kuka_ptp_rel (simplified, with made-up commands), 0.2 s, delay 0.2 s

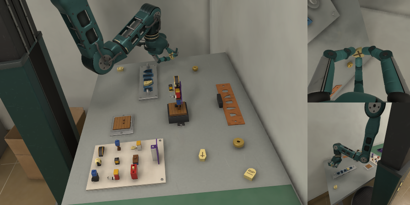R joints -38 2 112 10 -111 12, 384 267 64, 51 44 -74, 71 28 65, 19, tips 0 -18 152, 15 9 151, -15 9 152. Torso joints 663. Base. Camera 288 -851 622, -1 81 -58, 99 -8 -12

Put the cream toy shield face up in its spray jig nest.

PTP_REL {A1 1.38, A2 -0.59, A3 0.94, A4 9.48, A5 -0.01, A6 16.92}
GRIP(3.8)
SET_index({index_x 0.0, index_y 0.0, index_z -1.0})
